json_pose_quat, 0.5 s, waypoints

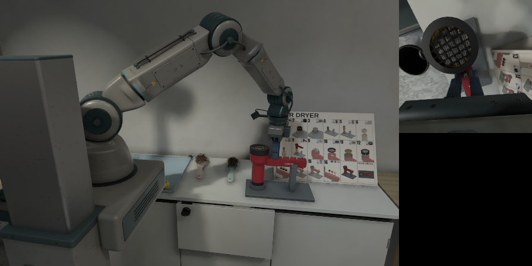R 444 -471 154, 1 0 -100, 98 -22 1, 15. Base. Camera -568 -400 557, 93 20 -31, 21 -98 -2
{"arm": {"position": [0.444, -0.471, 0.154], "rotation": [0.004, 0.781, 0.625, 0.002], "gripper": 0.015}, "base": [0.000, 0.000, 0.000]}

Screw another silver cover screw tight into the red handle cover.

{"arm": {"rotation": [0.004, 0.698, 0.717, 0.002]}}
